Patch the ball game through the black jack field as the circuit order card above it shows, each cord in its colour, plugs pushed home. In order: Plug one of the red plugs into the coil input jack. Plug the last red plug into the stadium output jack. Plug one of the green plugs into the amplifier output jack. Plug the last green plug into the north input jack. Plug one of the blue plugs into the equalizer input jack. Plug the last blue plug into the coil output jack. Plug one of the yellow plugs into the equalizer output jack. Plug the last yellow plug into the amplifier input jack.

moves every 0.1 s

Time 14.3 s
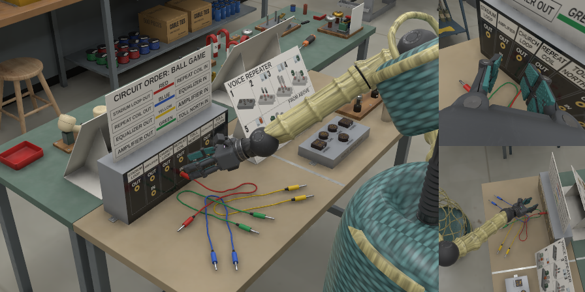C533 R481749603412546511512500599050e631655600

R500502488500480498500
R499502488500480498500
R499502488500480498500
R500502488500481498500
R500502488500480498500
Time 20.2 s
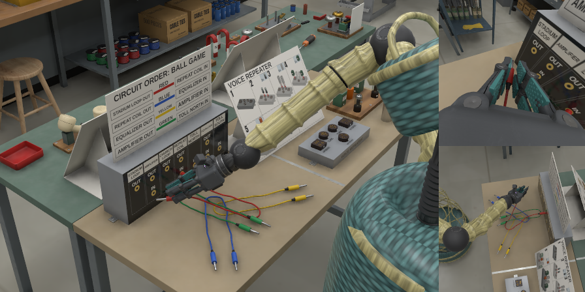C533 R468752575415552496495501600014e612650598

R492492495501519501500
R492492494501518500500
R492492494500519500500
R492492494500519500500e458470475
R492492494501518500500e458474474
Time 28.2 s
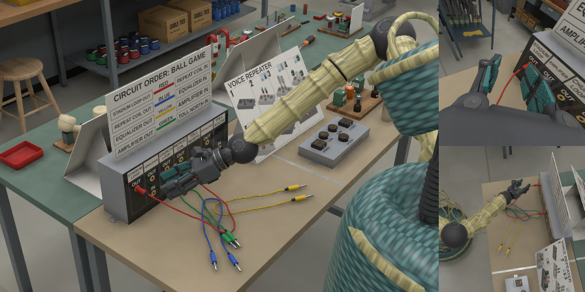C533 R466743572413548490488499599050e613647597

R512503498500480498500
R513503499500480498500
R513503499500480499500
R514503499500480499500
R514503499501480499500
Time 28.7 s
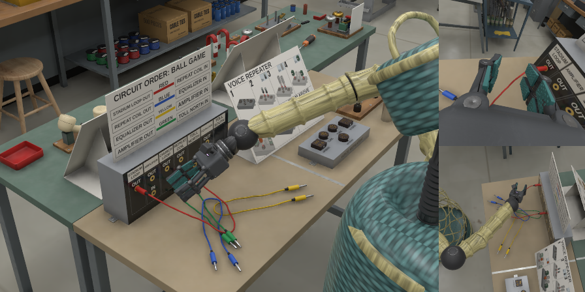C533 R473745571424551460453500588050e629673604

R512503498501480499500e503529502
R512503497500480499500e498523501
R512503497500481499500e495518501
R512503497501481498500e490514501
R512503497502480498500e487508501
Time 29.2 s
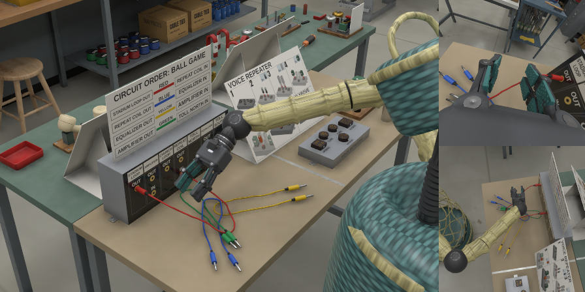C533 R480746570444554437425500566050e628684604

R513505497502480499500e486506501
R513503498501480499500
R513503498501480499500
R512503498502481499500
R512503497502481499500
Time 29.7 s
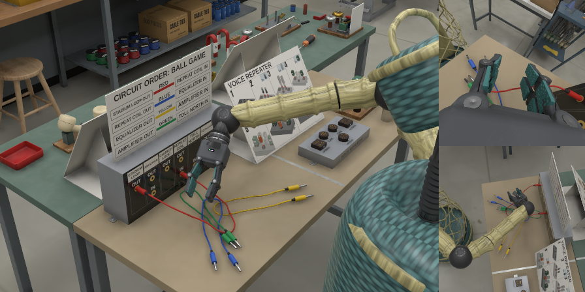C533 R487748569471557423406499535050e620686604

R512502497502480499500e478502499
R513503498502480499500e479503499
R513504498502480499500
R512502499502480499500
R512503498503480499500
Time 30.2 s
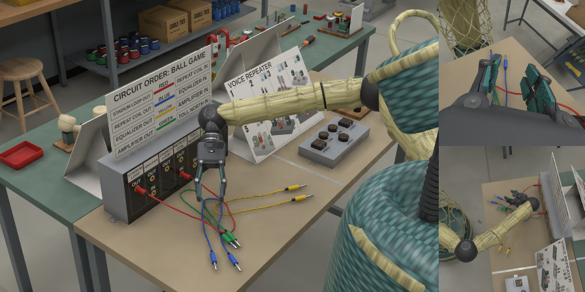C533 R494749569500559419400500499050e610685604

R513503498503480500500e482500498
R513503498502480500500e482500497
R513504499502480500500e483499497
R512503498502480500500
R512503498502481500500
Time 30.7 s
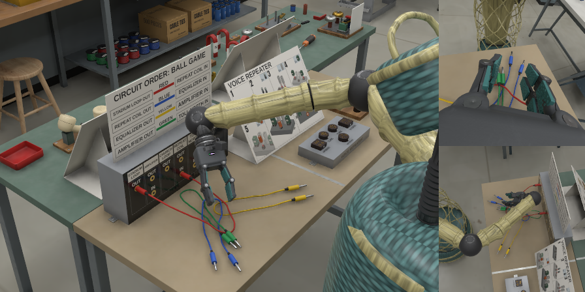C533 R501750568528562427407499463050e601684602

R513509497502481500500
R513515497502483500500
R509522496501489500500e493510499
R505526495
R502521497
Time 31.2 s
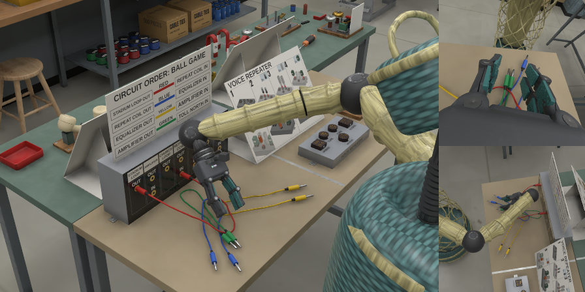C533 R506758566544564437418500443050e596687601

R500511499
R500504499
hold
hold
hold
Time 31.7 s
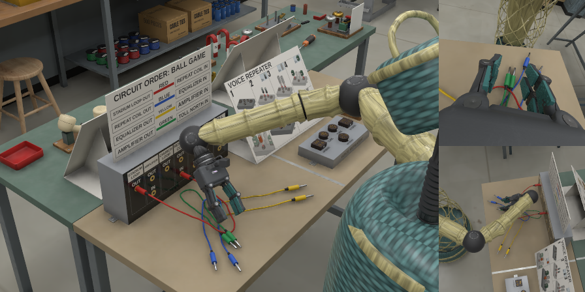C533 R507763566544564437418500443050e596688601

R500513497500499500478
R501525494e498515499
R501525494
R500516498
R502509501
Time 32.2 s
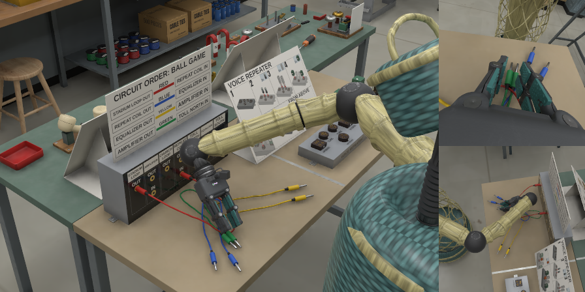C533 R507773564545564437419500442028e594693601

R505506502
R507503504
R508502506
R507502505
R506503504
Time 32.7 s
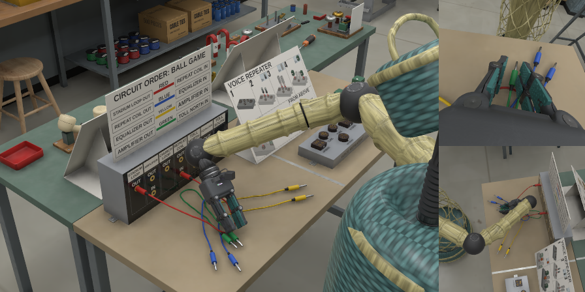C533 R511774567544564437419500442028e597693601

R504505503
R503505501
R501503500
Re502503500
hold
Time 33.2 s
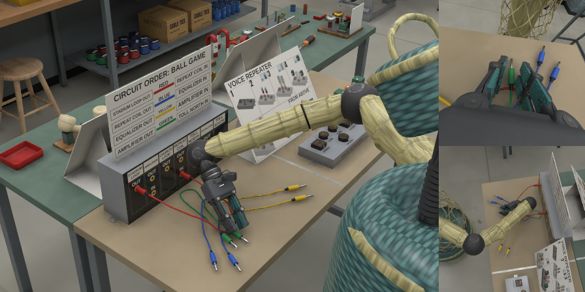C533 R512776567544564437419500442028e598694601

hold
hold
hold
R499501500500495499500
R498502500499490499500
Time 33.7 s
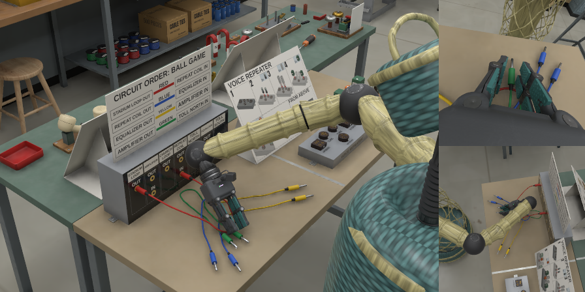C533 R512776567548563439422500438028e597695601

R497503500498487499500e476495494
R498503501499488498500e475488494
R499501500500493499500
hold
hold
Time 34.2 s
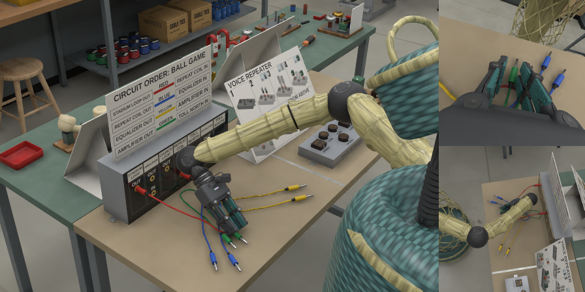C533 R511777568557562445431500428028e588692599

hold
hold
hold
hold
hold
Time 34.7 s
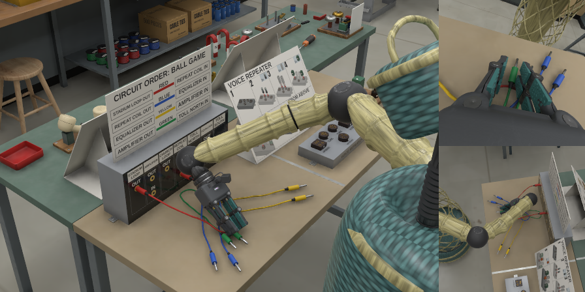C533 R511777568557562445431500428028e588692599

hold
R500500500500499500472
hold
R500499500500500500500
hold
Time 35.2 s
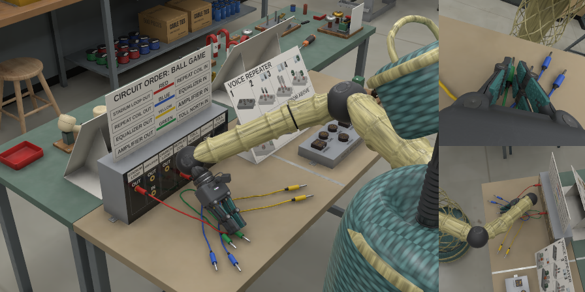C533 R511777568557562446431500428014e588692599

hold
hold
R497483501
R495466503500501500500
R494460504500507500500e503464500
R494464503499513499500e511472502
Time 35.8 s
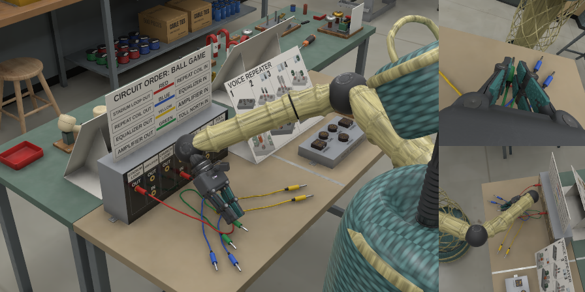C533 R510766569554562443428500431014e589682599

R494475502499516500500
R496486501499518500500
R496491500499520500500
R495490500499520500500
R495490500500520500500e525500505
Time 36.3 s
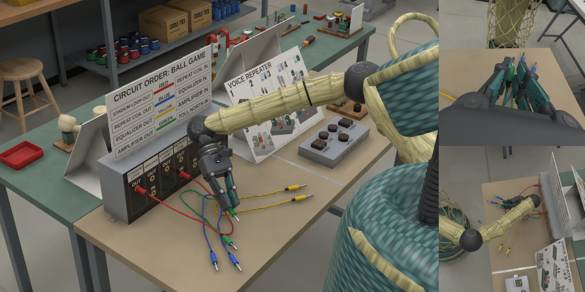C533 R507757570533561428409500459014e600678602

R495490500500520500500
R495491501499520500500
R494492502499520500500
R493493501499519500500
R492493501499519500500e527499502
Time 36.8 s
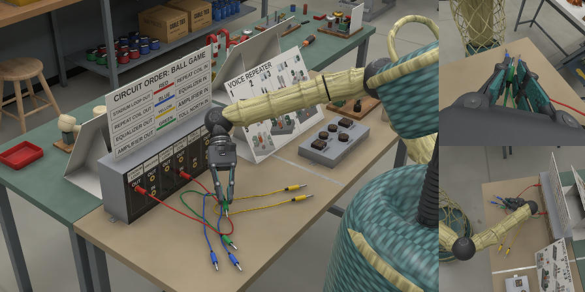C533 R504752570505560420400500494014e613676603

R493494501500520500500e527501502
R492495502500520501500
R491495502500520501500
R491496502499520500500
R491497502499519500500
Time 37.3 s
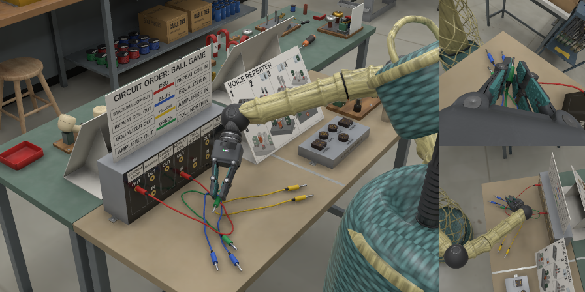C533 R499750571476560424405500531014e626675604

R491497503500519501500e522497499
R490497503500520501500e520498499
R490498503500520500500e518497499
R489498502500519500500
R489499502500520500500
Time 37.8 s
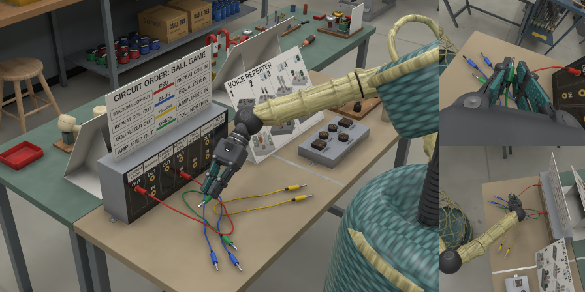C533 R493748573450559437422501562014e635673603

R489498503500520501500
R490498503500520501500
R490498503500519500500
R490498503501519500500
R489498503501519500500
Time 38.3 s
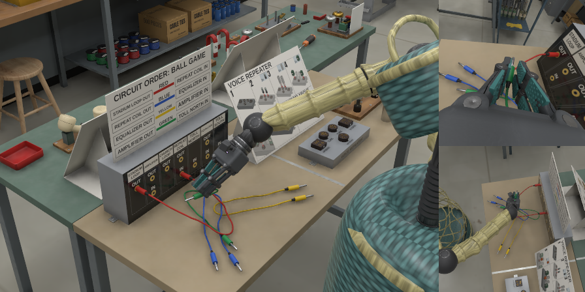C533 R488747575430559459449500586014e637663602

R489498502500520500500
R490499502500520500500
R490499503501519500500
R490498503501519500500
R490498503500520500500
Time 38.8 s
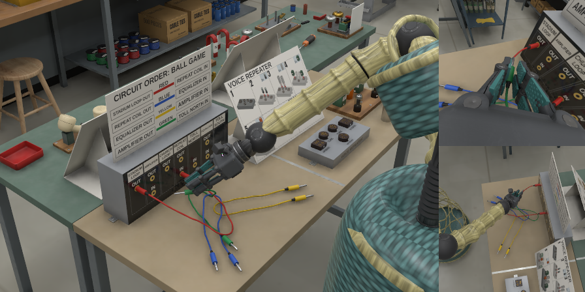C533 R482746577420558486483501599014e625642596

R490498503501520499500e451448474
R490498503501520499500e447451470
R490498503501520500500e448457469
R490497503501520500500
R491497503501520500500
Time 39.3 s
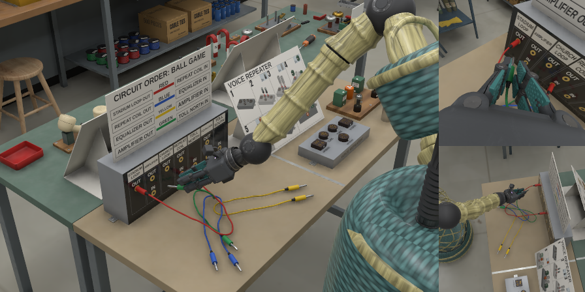C533 R477745579420557516520501598014e601620582

R491498503501520499500
R491497503501520499500
R490497502501520500500
R489500503501520500500e452486466
R488506505500518500500e453494470
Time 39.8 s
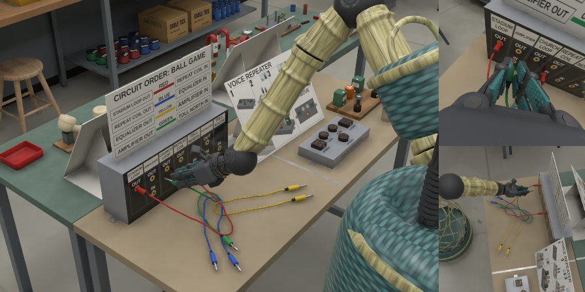C533 R473744581429557541551500586014e577610566

R486516508500512500500
R486523509
R488517510
R490506508
R492500504
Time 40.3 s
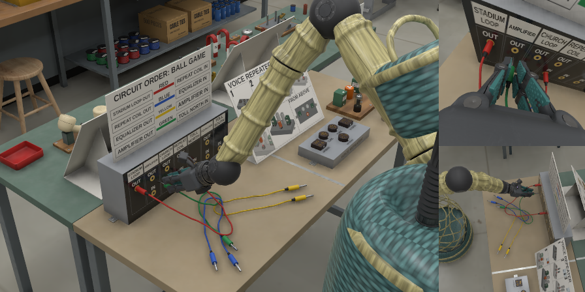C533 R465752586436557551562500578014e565616564

R494499502
hold
R500500501
hold
hold
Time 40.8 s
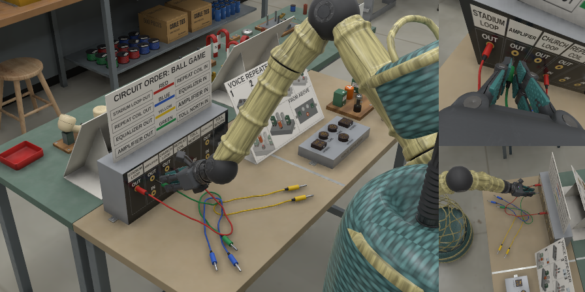C533 R464751587436557551562500578014e565616564

hold
hold
R497499503500501500500e493497493
R493498505500502499500e491497491
R492498504e493499494
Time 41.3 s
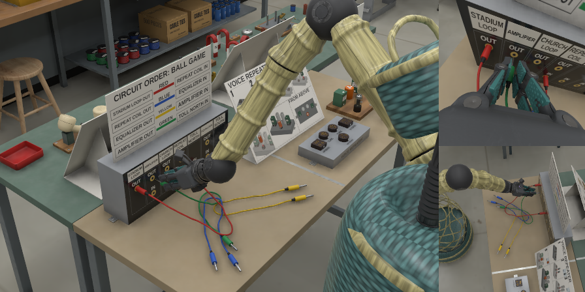C533 R463751588437557552563500578014e563615562

R494499504
R496500505
R496500504
R496499502
hold
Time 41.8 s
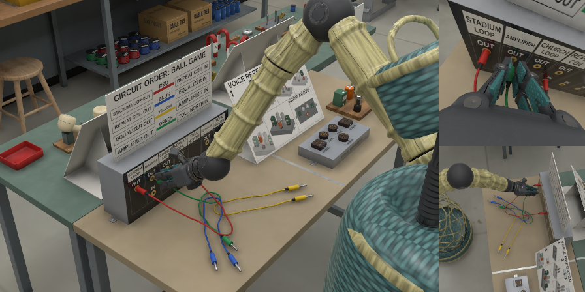C533 R460751590437558552563500577014e562616562

hold
hold
R497499502502500503500
R494499504504500505500
R492500506504500505500
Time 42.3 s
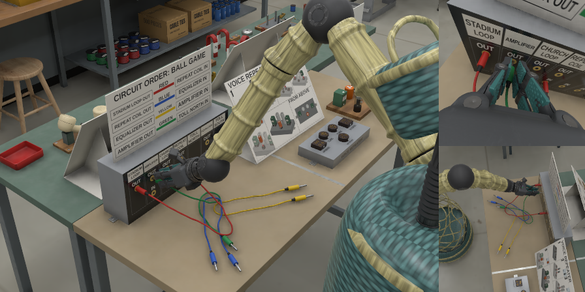C533 R459751591436555554564500577014e562618563

R490500508504500505500
R489499509
R488498510e496505500
R489499509
R492499506
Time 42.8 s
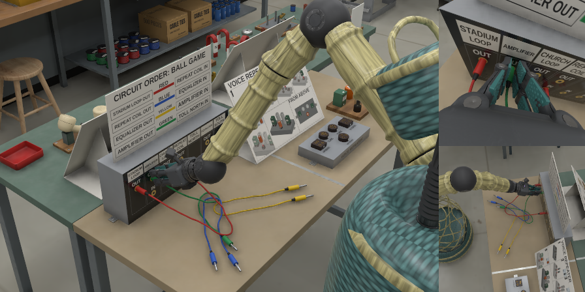C533 R456751594434552555564500577014e560621565

hold
hold
R493498505
hold
hold
R497498502
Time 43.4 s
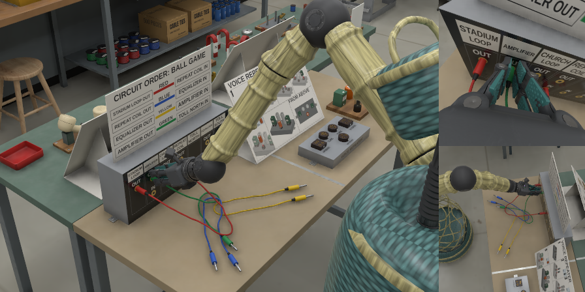C533 R456751594434552555564500577014e560621564

R501498499
hold
R501499498
hold
hold
R501499499500500500536
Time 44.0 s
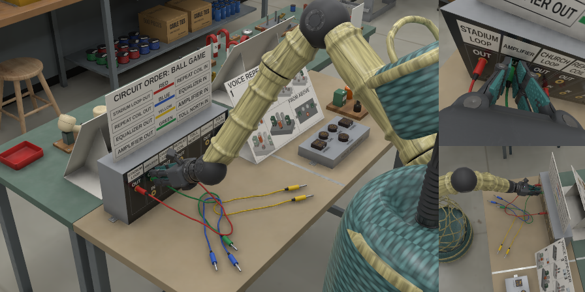C533 R456751594434550556564500577014e561622566

hold
hold
R500500499
hold
hold
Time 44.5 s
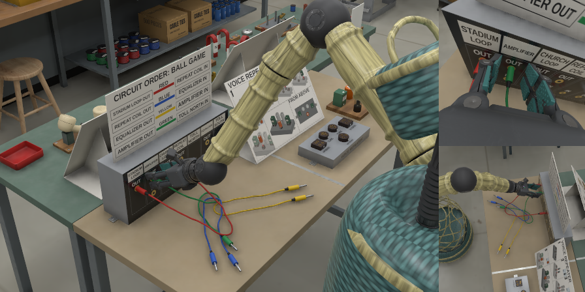C533 R456751594434550556564500577050e561622565

hold
hold
R508486493
R516474486500498500500e517473492
R520471484500493500500
R518479485500488499500
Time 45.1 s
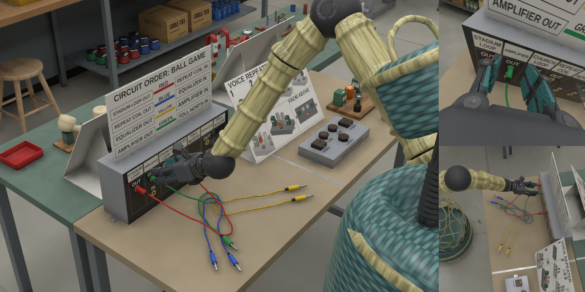C533 R461743589431550552560500580050e568613564

R513492491499484499500
R509500495499481499500
R508503495499480499500
R508503494500480499500e542520530
R508503494500481500500e543523530
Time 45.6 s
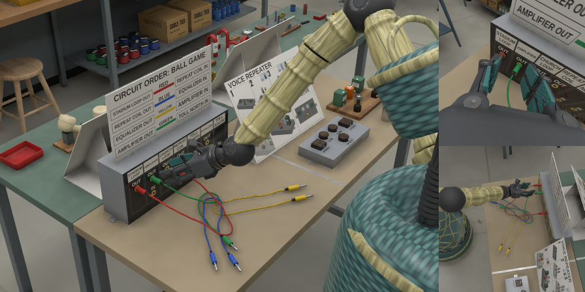C533 R467741585419552527531499595050e589618578

R508503494499481500500
R508503494499480499500
R509503495499480499500
R509503495500480499500
R509503494500480499500
